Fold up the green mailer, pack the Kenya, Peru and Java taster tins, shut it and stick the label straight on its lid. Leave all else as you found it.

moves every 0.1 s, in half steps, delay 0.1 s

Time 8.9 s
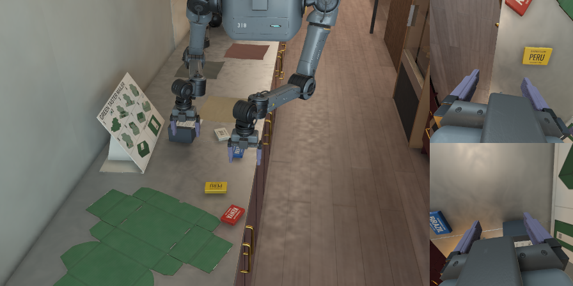C533 R461741641500600500402500519094e470689725 L520734578500600500402500519094e581689644

hold
R499500498
R497498490497498502500
R493494472495498507500
R491490453492496509500e484506477
R487486436487494513500e488508472
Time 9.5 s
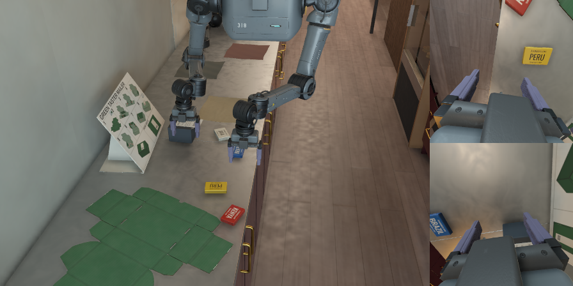C533 R460741638498600498402498519094e468689724 L520735578500600500402500519094e581689644

R488480420484494515500e483508463
R487472403478494517500e474508452
R490462385472492520500e471508444
R494452371469488519500e467506439
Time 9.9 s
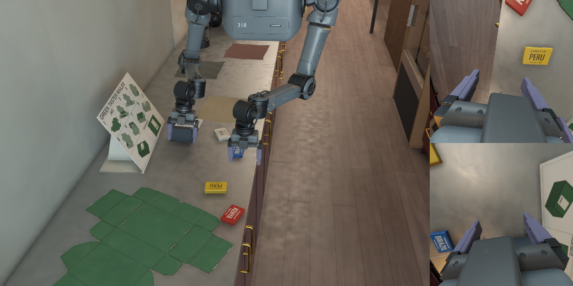C533 R457735618485597483402487514094e461691712 L520734578500600500402500519094e581689644

R503442362464486519500e465502433
R512432355460486517500e461496429
R524422353457482514500e460490424
R537414358458478511500e458486421
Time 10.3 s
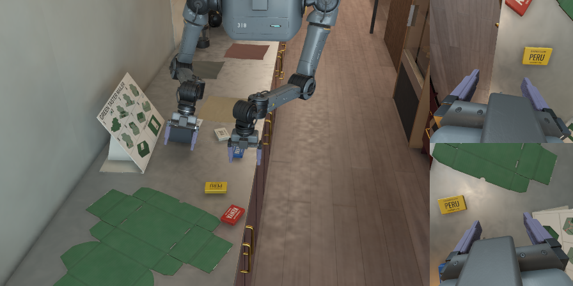C533 R458722587474586455403476510094e452690695 L520734578500600500402500519094e581689644

R551412365457476507500e456478420
R558414377458472502500e455470421
R563418393465470497500e454462424
R565428412472468494500e454456427
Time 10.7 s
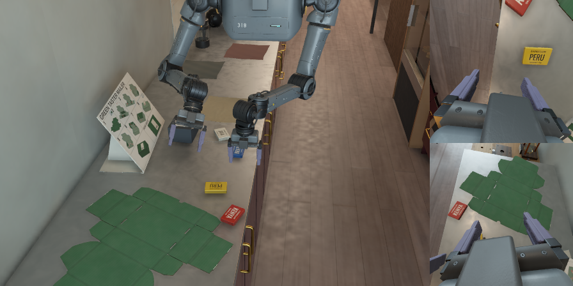C533 R467705561480568430404472501094e444686681 L520734578500600500402500519094e581689644

R562440430481468492500e454450429
R554454449490468490500e455444434
R539466466498470491500e455438441
R522480483508476491500e456432448
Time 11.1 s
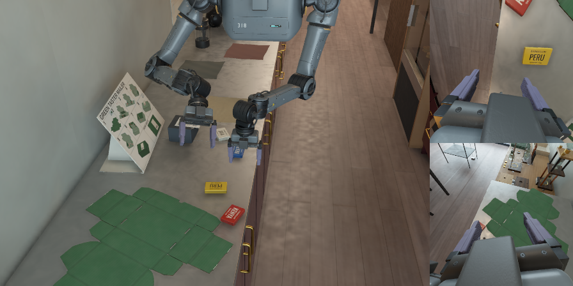C533 R481690544503557418405477480094e431671662 L520734578500600500402500519094e581690644

R506490495515482490500e458430454
R488496504519486492500e463432460
R472498512523492494500e467434468
R462498520527498496500e472436474
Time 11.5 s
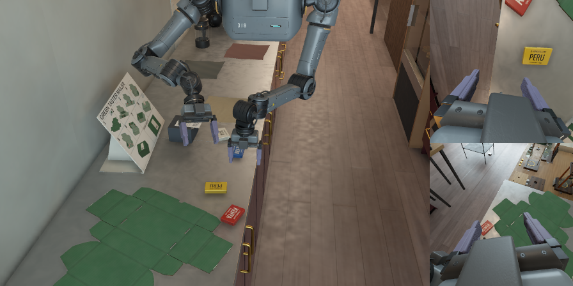C533 R482688543516564425407484467094e424660655 L520734578500600500402500519094e581690644

R453498525527504496500e475440479
R450498527527508496500e478446485
R448498528526510497500e483452488
R453494525523510500500e487460490
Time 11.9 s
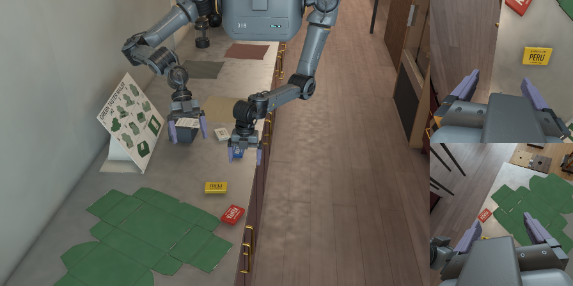C533 R470688549516579440405495468094e417644650 L520734578500600500402500519094e581689644

R457494524518510501500e489468493
R468494521516510500500e491474495
R477494516510508500500e495480497
R486498508507504499500
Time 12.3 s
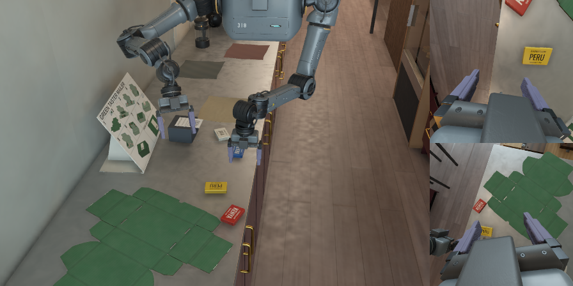C533 R462687554512586450403499475094e415638650 L520734578500600500402500519094e581689644

hold
hold
hold
hold
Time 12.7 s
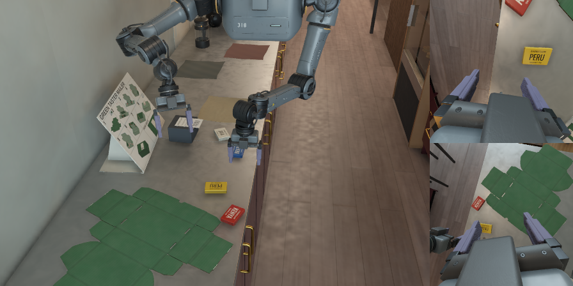C533 R461687554512587452403500476094e415638649 L520734578500600500402500519094e581689644

L500500497
L503496485494500499500
L507488461484502500500
L512478434473504501500
L516466411463504502500
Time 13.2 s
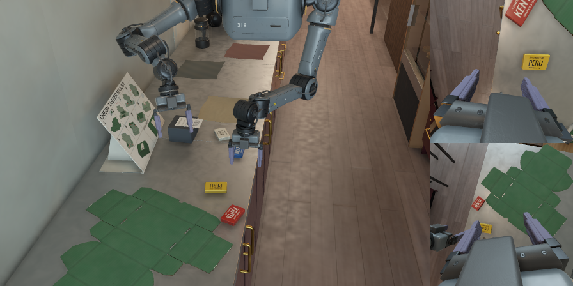C533 R461686554512587452403500476094e415638649 L521733572500600492402502520094e583689642

L516452392456508502500
L516436379450512504500e557482437
L514422379448516508500e569472429
L514412386450520512500e577462426
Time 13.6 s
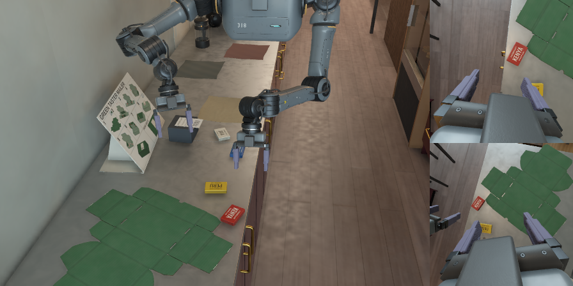C533 R461687554512587452403500476094e415638649 L525718544494588453404508527094e597684626

L515410403456526512500e582452427
L520414423463530512500e588442430
L531422442475532510500e591432435
L543434463488530507500e590424443
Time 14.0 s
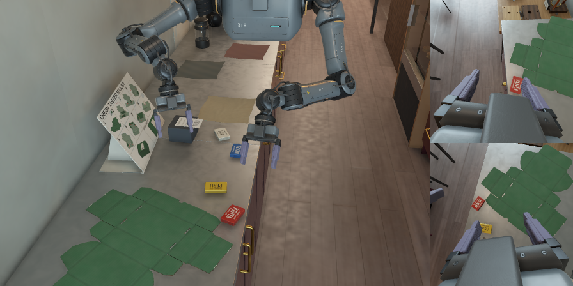C533 R461686554512587452403500476094e415638649 L528701527477572435410510542094e611676614

L557448482498528504500e587420456
L573464498507524499500e586418467
L588476511516516495500e581420476
L597482519522510493500e573424485
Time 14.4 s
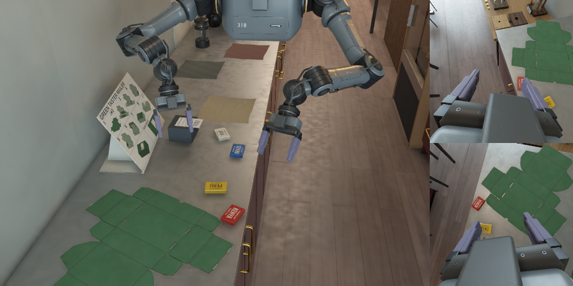C533 R461686554512587452403500476094e415638649 L542690524464572440419509559094e630658603

L598486524525504493500e562432494
L594488528525498493500e551444500
L582492526522496493500e544452503
L564494523518496493500e531464503
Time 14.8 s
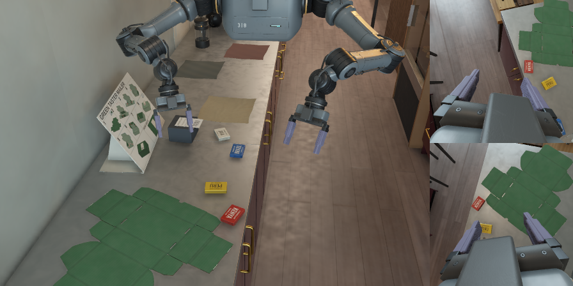C533 R461687554512587452403500476094e415638649 L563687530467583454421502561094e645643602

L541494516512496496500e521476504
L519498508
L507500502
hold
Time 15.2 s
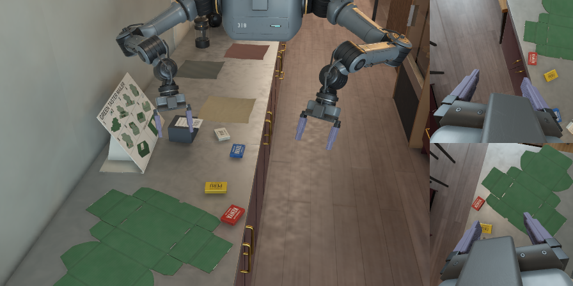C533 R461686554512587452403500476094e415638649 L571686532470586459420500559094e650638603

hold
hold
B500504492
B499510478
B499518462
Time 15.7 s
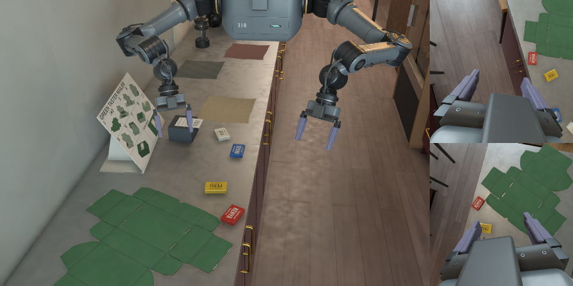C533 R459686556511587452403500478094e416638653 L569686532469586460421500561094e649638600

B499524448
B498529439
B498531434
B499531434
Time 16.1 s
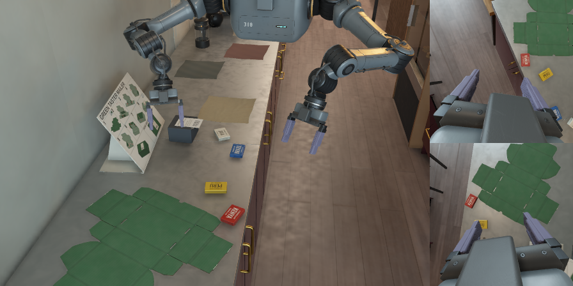C533 R451686567504587450400500492094e420638668 L556686528464586465430500571094e645638586

B499529438
R499498498 B499524447
B499518460
B499512475
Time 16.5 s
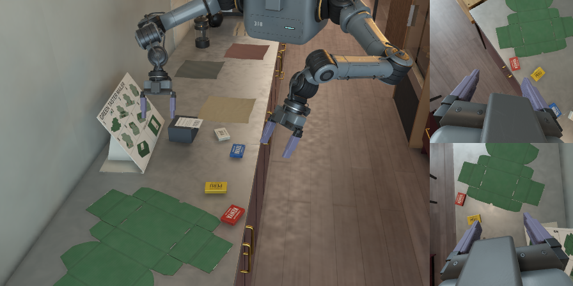C533 R441686587494587451401500512094e433638693 L536686527458586473446500584094e634638564

hold
hold
hold
hold
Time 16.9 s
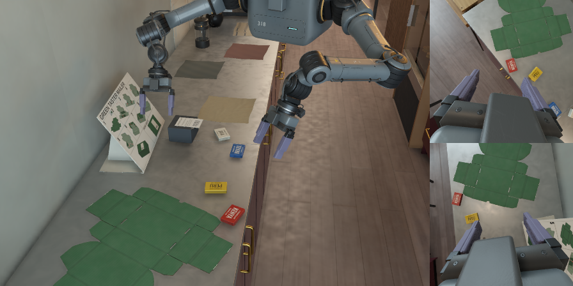C533 R440686589493587451401500515094e434638695 L534686527457586474448500586094e634638562

hold
hold
R500508500e500508500 L500508500e500508500
R500520500e500520500 L500520500e500520500
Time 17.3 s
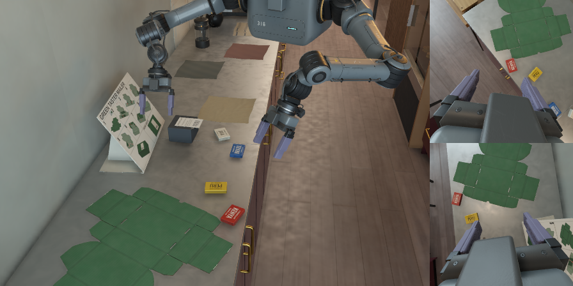C533 R440687589493587451401500515094e434639695 L534687527457586474448500586094e634638562

R500534500e500534500 L501534502e500534500
R500542500e500542500 L500544500e500542500
R500552500e501546502 L500552500e501546502
R500550500e501544502 L500548500e501544502
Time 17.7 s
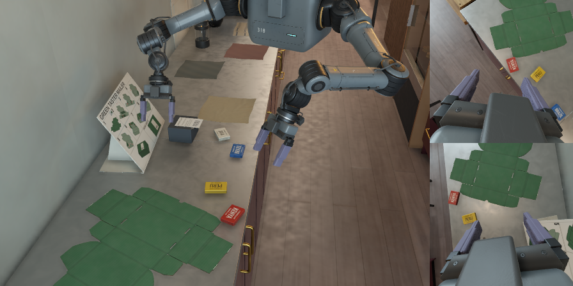C533 R440695589493587451401500515094e434645695 L534695527457586474448500586094e634645562

R500542500e501542502 L500542500e500542500
R500540500e500540500 L500540500e500540500
R500540500e500540500 L500540500e500540500
R500540500e500540500 L500540500e500540500
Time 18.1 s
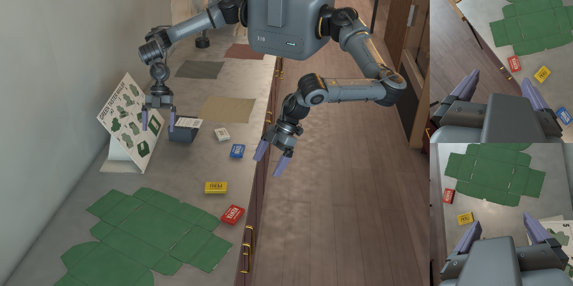C533 R440706589493587451401500515094e434657695 L534706527457586474448500586094e634656562

R500540500e500540500 L500540500e500540500
R500538500e500538500 L500538500e500538500
R501536502e500536500 L500536500e500536500
R500536500e500536500 L500536500e500536500
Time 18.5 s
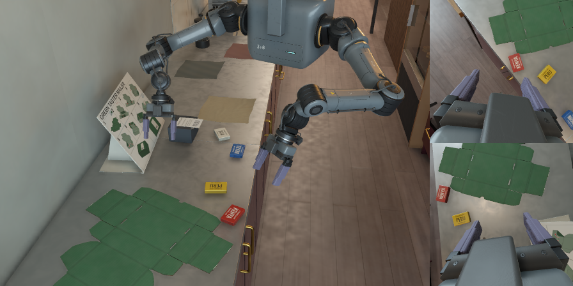C533 R440714589493587451401500515094e434663695 L534714527457586474448500586094e634663562

R498534501e500536500 L500536500e500536500
R500534500e500536500 L500534500e500536500
R500532500e499534498 L500530500e499534498
R500524500e498530497 L500522500e498530497
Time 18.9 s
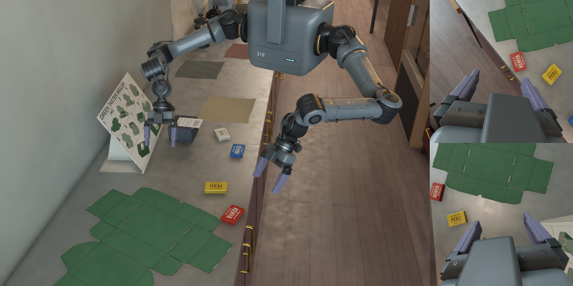C533 R440722589493587451401500515094e434673695 L534722527457586474448500586094e634673562

L500510500
hold
hold
hold
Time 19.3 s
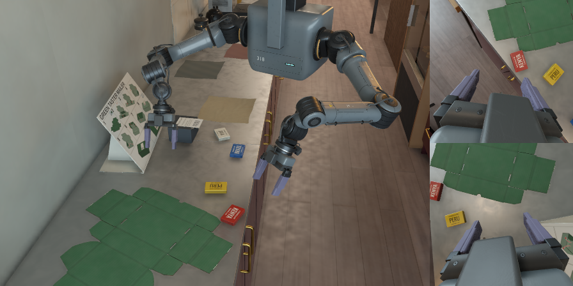C533 R440723589493587451401500515094e434675695 L534723527457586474448500586094e633675562

hold
L466518537500514497482
L429536575500528497500
L414542591502534496500
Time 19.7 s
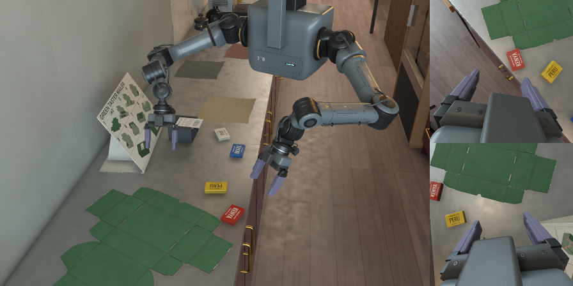C533 R440724589493587451401500515094e434675695 L526727535456587479458501591094e628678562

L419542588502534496500
L422540585502534496500
L423540587502532496500
L422540588500532497500
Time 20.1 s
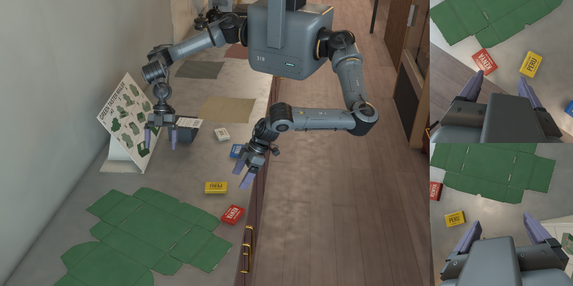C533 R440724589493587451401500515094e434675695 L511735552455589490479501598076e616682563

L423544587500532497500
L437554571500528497500
L453562550500520497500
L474546528502512499500e473512511
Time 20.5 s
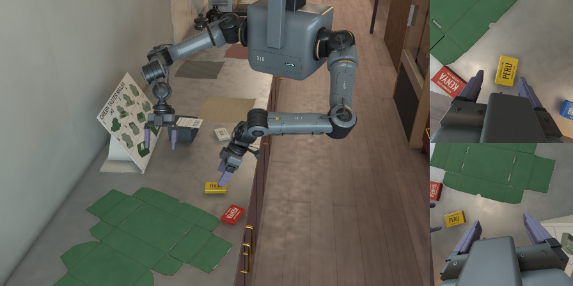C533 R440724589493587451401500515094e434675695 L494748570456590501503501600076e598688568

L490520513e490502503
L497504502
hold
hold
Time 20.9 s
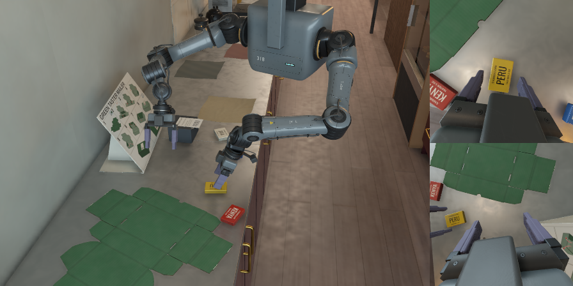C533 R440723589493587451401500515094e434675695 L493751572456590502505500600076e597689568

hold
L499516498
L497532500
L497538502
L497534502500500500471
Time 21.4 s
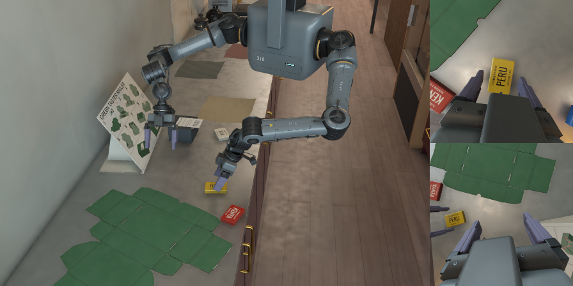C533 R440724589493587451401500515094e434675695 L492755572456590502505500600076e596691570

L499520498
hold
L500500500
hold
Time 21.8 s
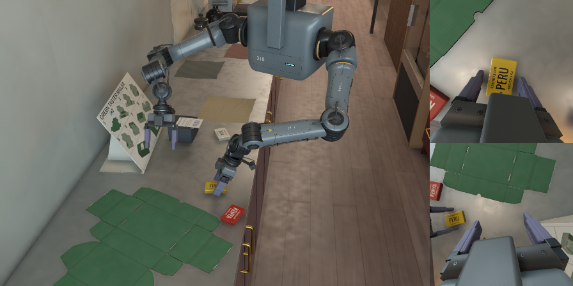C533 R440724589493587451401500515094e434675695 L492759572456590502505500600069e596692570

hold
hold
hold
L500494500
L501458502500500500490
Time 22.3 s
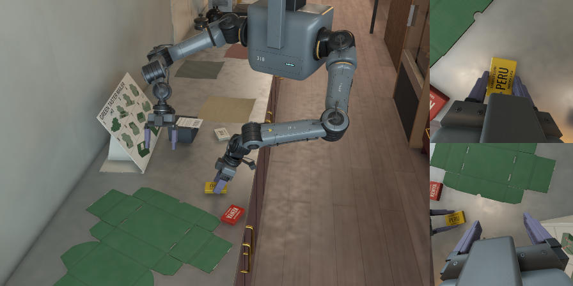C533 R440724589493587451401500515094e434675695 L492759572456590502505500600054e596692570

L499424508500504500500
L490432539500518500500
L483458578500532500500
L477482606500542500500
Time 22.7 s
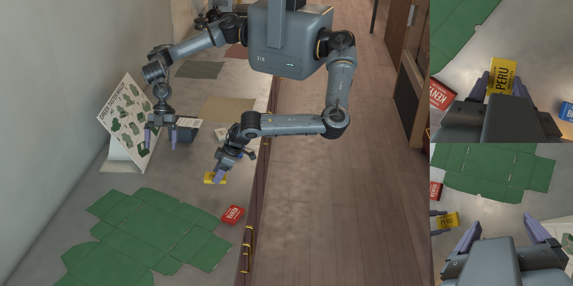C533 R440724589493587451401500515094e434675695 L491747576456590505511500599054e595688568

L477500616500548500500
L478506610500548500500
L482504599500542500500e451496519
L487502564500526500500e466488509
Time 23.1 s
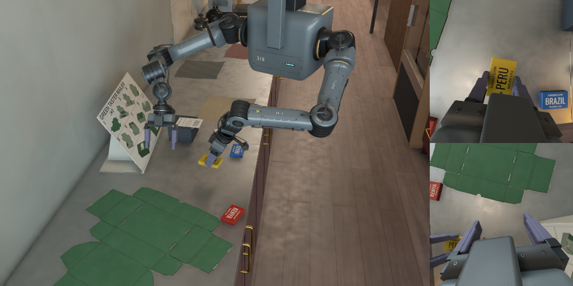C533 R440724589493587451401500515094e434675695 L486746603461590521548501588054e583688573

L494502528502512499500e484488502
Le494494499
L500500500
hold
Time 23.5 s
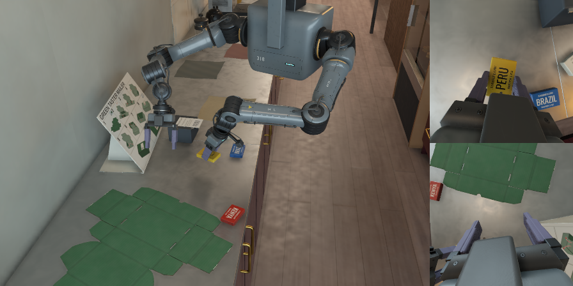C533 R440724589493587451401500515094e434675695 L485746609464590524556500583054e580686573

R500500500
L500506500
L500536500
L500566500
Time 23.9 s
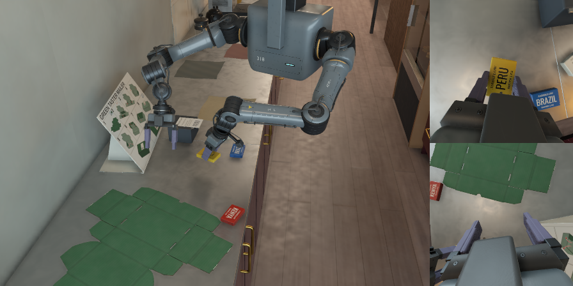C533 R440724589493587451401500515094e434675695 L485747609464590524555500583054e580686573

L501562502
L500538500498500501510
L500516497498500501507
hold
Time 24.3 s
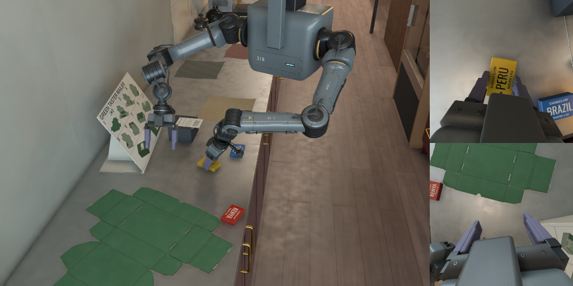C533 R440724589493587451401500515094e434675695 L485759609464590524555500583054e582692576

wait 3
L500500500
hold
hold
L500452500
